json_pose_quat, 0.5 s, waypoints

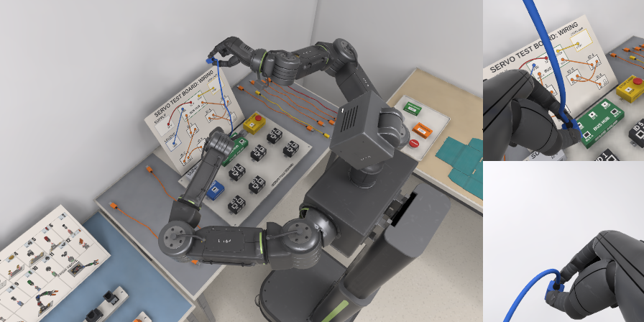R 549 8 1422, 74 42 -52, 57 0 82, 3, tips 13 27 104, 13 47 106, 6 38 52, -8 36 47, -18 35 43. L 504 20 1089, -8 -41 -91, -97 25 -2, 2, tips 13 -28 105, 13 -48 106, 5 -38 53, -9 -36 47, -18 -35 43. Base. Camera -27 519 2067, 38 -40 -84, -75 -67 -2
{"right": {"position": [0.549, 0.008, 1.422], "rotation": [0.183, 0.542, 0.683, 0.455], "gripper": 0.003, "thumb": [0.013, 0.027, 0.104], "index": [0.013, 0.047, 0.106], "middle": [0.006, 0.038, 0.052], "ring": [-0.008, 0.036, 0.047], "little": [-0.018, 0.035, 0.043]}, "left": {"position": [0.504, 0.020, 1.089], "rotation": [0.162, 0.597, -0.773, 0.140], "gripper": 0.002, "thumb": [0.013, -0.028, 0.105], "index": [0.013, -0.048, 0.106], "middle": [0.005, -0.038, 0.053], "ring": [-0.009, -0.036, 0.047], "little": [-0.018, -0.035, 0.043]}, "base": [0.000, 0.000, 0.000]}

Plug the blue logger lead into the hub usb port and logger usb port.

{"right": {"rotation": [0.182, 0.542, 0.682, 0.456], "gripper": 0.000, "thumb": [0.016, 0.046, 0.097], "index": [0.018, 0.028, 0.097], "middle": [0.006, 0.037, 0.053], "ring": [-0.009, 0.036, 0.047], "little": [-0.018, 0.035, 0.042]}, "left": {"position": [0.504, 0.021, 1.067], "rotation": [0.149, 0.595, -0.776, 0.148], "gripper": 0.000, "thumb": [0.015, -0.048, 0.097], "index": [0.017, -0.028, 0.097]}}
